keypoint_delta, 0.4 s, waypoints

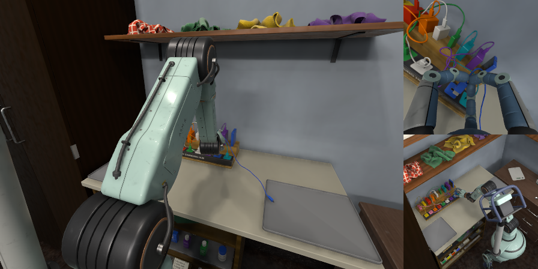R 78 396 860, 18 31 93, 98 -12 -15, 3, tips 0 -12 133, 2 3 132, -12 7 131. Base. Camera 551, 0 40 92, 100 0 0

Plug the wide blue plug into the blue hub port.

R513520524503483505494482506t500505497i497496496m504497498 B500500500
